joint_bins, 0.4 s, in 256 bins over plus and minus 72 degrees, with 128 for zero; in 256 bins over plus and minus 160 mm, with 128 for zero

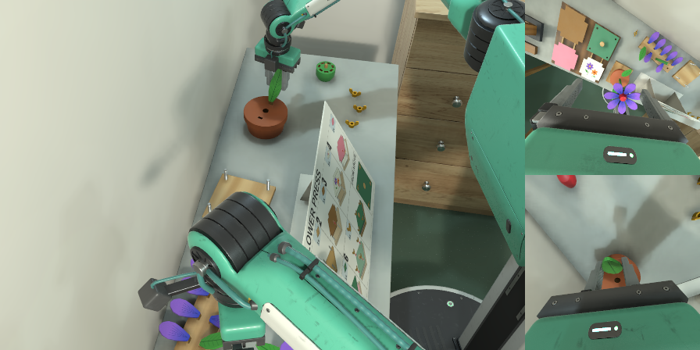R joints 85 89 -113 98 -96 64 -44, 422 -619 107, -2 -3 -100, -82 57 0, 34. L joints 114 44 -98 94 108 -97 50, 600 241 463, 0 0 -100, 0 -100 0, 110. Torso joints 719. Base. Camera 614 553 1143, -8 -63 -77, -99 13 0

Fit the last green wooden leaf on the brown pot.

128 128 128 128 128 128 128 121 128 128 128 128 128 128 128 255 128 128 128 128
